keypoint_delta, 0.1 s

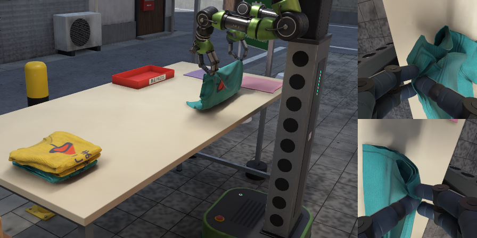R 324 418 2014, 27 94 -22, 93 -32 -20, 0, tips 0 -7 143, 12 6 144, -12 6 144. L 153 418 1698, 33 94 -14, -62 32 71, 0, tips 0 7 142, 12 -7 144, -12 -6 144. Base. Camera 603, 1 35 94, 100 -4 0

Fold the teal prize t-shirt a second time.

R505518497509497495508495495t500515492i500488495m500488495 L505519498509497495509495495t500485492i500512495m500510495 B500500500
